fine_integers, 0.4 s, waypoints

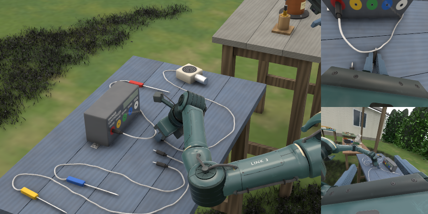R 405 -115 350, 9 99 -7, 91 -6 42, 110. L 565 313 16, 58 4 -82, 6 -100 -1, 11. Base. Camera -410 1193 991, 62 -56 -55, -68 -74 -1
40512,-11465,35000,-10995,-15538,-15398,11000,56503,31304,1570,-29674,-887,-9419,1068,0,0,0

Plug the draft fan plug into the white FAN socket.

40511,-11463,35001,-10994,-15538,-15398,11000,55368,31206,1870,-29672,-893,-9426,23,-6,-5,0
